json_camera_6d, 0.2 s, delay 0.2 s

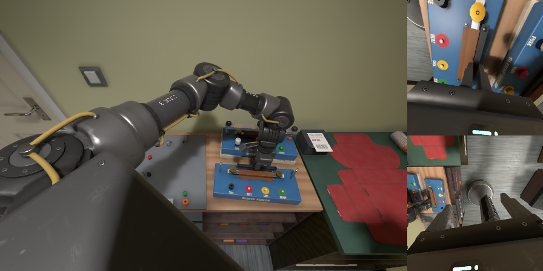R 427 164 162, 0 66 75, 23 73 -64, 110. L 226 125 752, -1 66 75, 10 -74 66, 11. Head 40 49. Camera 1595, 0 -66 -75
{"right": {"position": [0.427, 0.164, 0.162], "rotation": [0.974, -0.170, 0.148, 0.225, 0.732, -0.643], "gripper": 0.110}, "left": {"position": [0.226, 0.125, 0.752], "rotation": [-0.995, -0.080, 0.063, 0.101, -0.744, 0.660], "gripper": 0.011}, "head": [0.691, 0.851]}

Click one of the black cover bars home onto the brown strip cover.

{"right": {"position": [0.426, 0.163, 0.162], "rotation": [0.975, -0.170, 0.147, 0.224, 0.732, -0.643], "gripper": 0.110}, "left": {"position": [0.226, 0.131, 0.760], "rotation": [-0.995, -0.078, 0.067, 0.103, -0.746, 0.658], "gripper": 0.008}, "head": [0.690, 0.851]}
